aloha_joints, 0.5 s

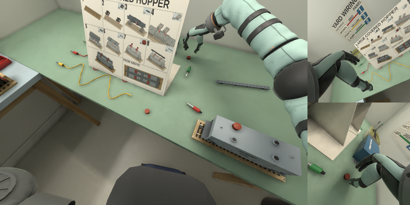R joints 98 28 -50 39 116 -80 -18, 725 -47 851, 0 1 -100, 42 91 1, 33, tips 12 16 105, 18 62 106, 4 62 106. L joints 54 107 11 93 145 -120 56, 455 433 1147, 0 0 -100, -100 10 0, 72, tips 13 3 104, 17 -82 105, 3 -82 105. Torso joints 118. Base. Camera 229 18 1200, 47 14 -87, 18 -98 -6
[0.939, 1.875, 0.198, 1.623, 2.531, -2.100, 0.974, 0.90, 0.013, 0.003, 0.104, 0.017, -0.082, 0.105, 0.003, -0.082, 0.105, 1.704, 0.496, -0.881, 0.679, 2.016, -1.402, -0.312, 0.41, 0.012, 0.016, 0.105, 0.018, 0.062, 0.106, 0.004, 0.062, 0.106, 0.118, 0.000, 0.000, 0.000]

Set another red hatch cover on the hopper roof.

[0.939, 1.876, 0.196, 1.623, 2.530, -2.099, 0.973, 0.90, 0.013, 0.004, 0.104, 0.017, -0.082, 0.105, 0.003, -0.082, 0.105, 1.680, 0.492, -0.881, 0.689, 2.000, -1.379, -0.324, 0.41, 0.012, 0.016, 0.105, 0.018, 0.062, 0.106, 0.004, 0.062, 0.106, 0.118, 0.000, 0.000, 0.000]
